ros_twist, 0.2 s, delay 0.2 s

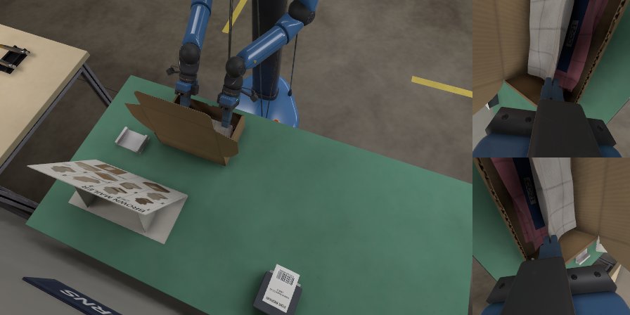R 523 -140 870, 57 -1 -82, 82 -2 57, 2. L 526 45 870, 57 -1 -82, -82 1 -57, 2. Base. Camera 1056 360 1850, -38 -20 -90, -37 93 -5

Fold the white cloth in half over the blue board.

right_twist: {linear: {x: 0.000, y: 0.000, z: 0.000}, angular: {x: 0.00, y: 0.00, z: 0.00}}
right_gripper: {position: 0.016}
left_twist: {linear: {x: 0.002, y: -0.001, z: -0.001}, angular: {x: -0.02, y: 0.01, z: 0.00}}
left_gripper: {position: 0.016}
cmd_vel: {linear: {x: 0.000, y: 0.000}, angular: {z: 0.00}}
